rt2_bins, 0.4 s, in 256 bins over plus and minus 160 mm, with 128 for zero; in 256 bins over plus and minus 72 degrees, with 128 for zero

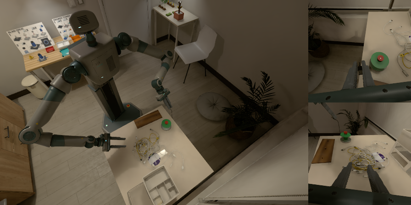R 507 -283 139, 55 65 -53, 76 -65 0, 50. L 605 205 171, 62 -3 -78, -5 -100 0, 14. Base. Camera 956 -408 1290, -37 42 -83, 77 64 -2

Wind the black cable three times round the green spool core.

0 128 128 128 128 128 128 155 105 80 85 128 128 117 255 128 128 128
